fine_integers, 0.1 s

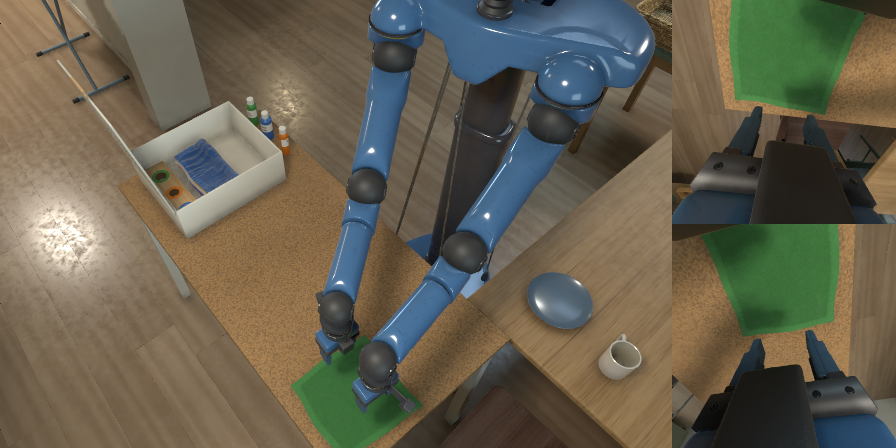R 680 37 160, 0 0 -100, 95 -31 0, 60. L 724 174 160, 0 0 -100, -95 30 0, 60. Base. Camera 1091 370 1408, -47 -37 -81, -60 80 -2
67995,3733,15989,25389,18492,-9,5983,72429,17407,16049,18539,-25358,20,5979,0,0,0

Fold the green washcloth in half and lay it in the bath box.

68026,3736,14143,25385,18490,11,5983,72362,17409,14201,18539,-25359,26,5979,3,-1,-1
